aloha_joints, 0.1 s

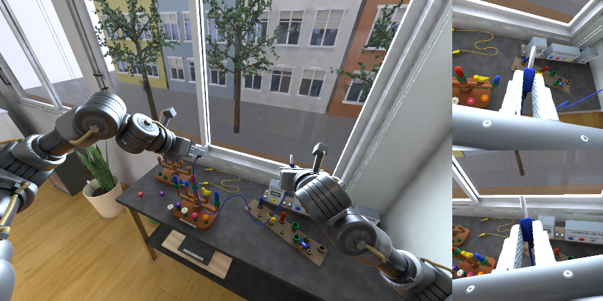R joints 51 18 -57 126 13 -98 -138, 590 -75 484, 90 12 -43, 14 -99 0, 15. L joints 78 52 -55 122 -72 -20 -49, 588 222 502, 65 -43 -62, -41 -89 19, 14. Torso joints 890. Base. Camera 137 21 844, 80 19 -57, 24 -97 0
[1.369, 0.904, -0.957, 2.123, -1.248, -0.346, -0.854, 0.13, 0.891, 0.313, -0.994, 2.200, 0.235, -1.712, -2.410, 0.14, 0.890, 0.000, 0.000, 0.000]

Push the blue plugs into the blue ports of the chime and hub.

[1.374, 0.901, -0.958, 2.131, -1.255, -0.349, -0.842, 0.00, 0.890, 0.317, -0.994, 2.207, 0.235, -1.714, -2.408, 0.00, 0.890, 0.021, 0.001, 0.056]
